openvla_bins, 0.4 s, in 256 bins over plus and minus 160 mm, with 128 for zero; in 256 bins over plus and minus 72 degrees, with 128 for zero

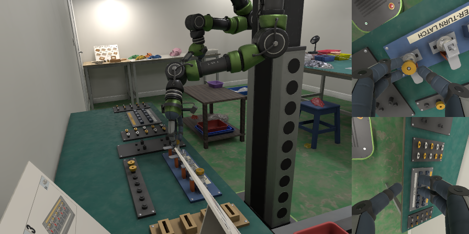R 64 -221 1293, -37 93 8, -81 -28 -52, 26, tips 0 -22 145, 12 21 147, -12 21 147. L -1 81 960, 7 94 33, -25 33 -91, 23, tips 0 20 145, 12 -20 146, -12 -20 146. Base. Camera 450, -6 -95 -31

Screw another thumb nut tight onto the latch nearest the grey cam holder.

128 128 128 128 128 128 52 128 128 128 128 128 128 128 128 128 128 128 128 128 128 128 5 128 118 125 128 136 125 128 136 126 128 128 128
